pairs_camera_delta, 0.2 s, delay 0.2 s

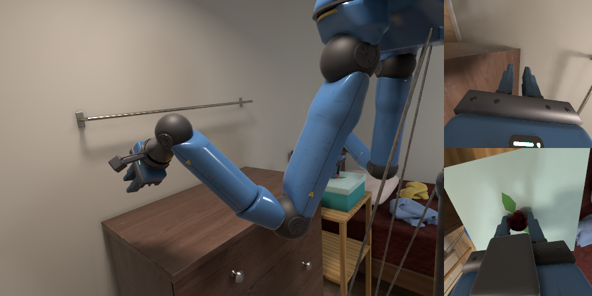R 585 139 1296, -5 95 32, 70 -19 69, 39. L -230 89 635, -60 54 59, -39 -84 38, 22. Base. Camera 558, -10 -98 -18

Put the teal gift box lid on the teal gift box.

R: position x=+1 y=+7 z=+1 rotation rx=+0.1 ry=+0.0 rz=+0.0 grip=-6 | L: position x=+0 y=+0 z=+0
